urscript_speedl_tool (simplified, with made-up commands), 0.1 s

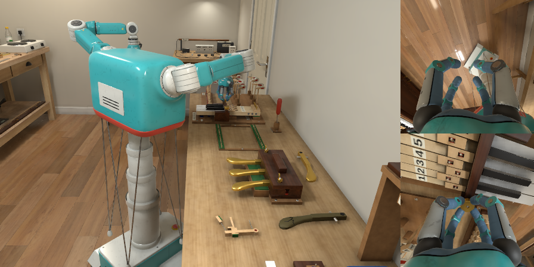R 147 517 1628, 0 100 0, -86 -1 50, 20, tips 0 -15 123, 16 0 122, 0 17 123, -17 0 123. L -380 391 1830, 1 100 1, 87 -1 50, 36, tips 0 25 123, 25 0 123, 0 -24 123, -25 0 123. Base. Camera 1460, 1 41 91, 100 -2 0

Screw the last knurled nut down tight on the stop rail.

right: speedl(in_tool([-0.002, 0.004, 0.000, 0.00, 0.00, 0.51]), a=5)
right: rq_move(246)
right: set_thumb([0.000, 0.000, 0.000])
right: set_index([0.000, 0.000, 0.000])
right: set_middle([0.000, 0.000, 0.000])
right: set_ring([0.000, 0.000, 0.000])
left: speedl(in_tool([0.000, 0.000, 0.000, 0.00, 0.00, 0.00]), a=5)
left: rq_move(182)
left: set_thumb([0.000, 0.000, 0.000])
left: set_index([0.000, 0.000, 0.000])
left: set_middle([0.000, 0.000, 0.000])
left: set_ring([0.000, 0.000, 0.000])
set_base([0.000, 0.000, 0.00])
